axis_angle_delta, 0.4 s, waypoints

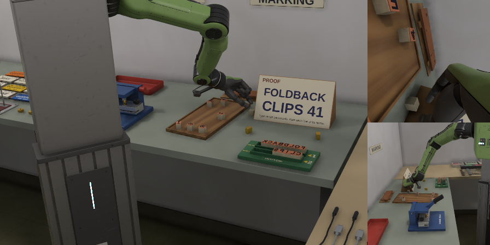R 133 -674 51, -54 -49 -68, 67 -75 2, 13, tips 15 27 124, 15 66 125, 6 44 74, -10 40 65. Base. Camera -1515 203 813, 86 -32 -41, -37 -92 -6

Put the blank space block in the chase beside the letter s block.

position: 0.1 -0.5 -0.7; rotation: -0.56 -0.77 0.29 0.1; gripper: 1.3; thumb: 0.0 0.0 0.0; index: 0.0 0.0 0.0; middle: 0.0 0.0 0.0; ring: 0.0 0.0 0.0
base: 0.0 0.0 0.0
